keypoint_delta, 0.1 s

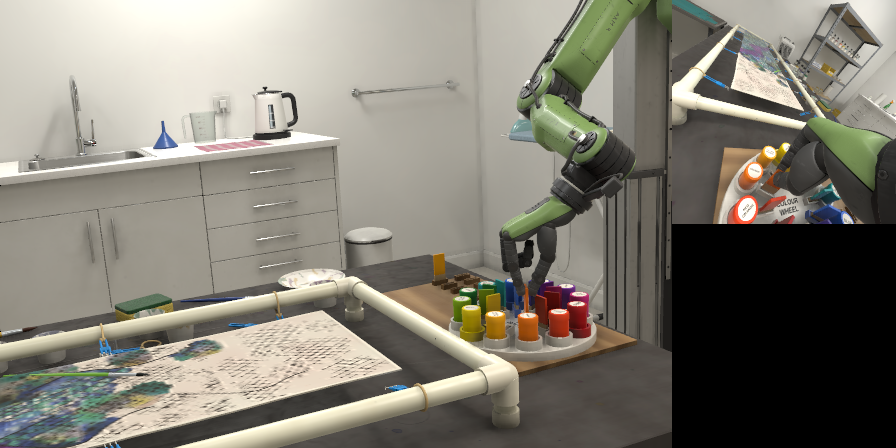R 258 346 1091, -9 99 -6, -99 -8 15, 0, tips 16 38 124, 17 53 126, 7 45 65, -10 42 58. Base. Camera 450, -2 21 98, 100 7 0

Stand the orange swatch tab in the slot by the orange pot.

R497501501500500501500500502t501506498i501494498m500500500r500500500 B500500500
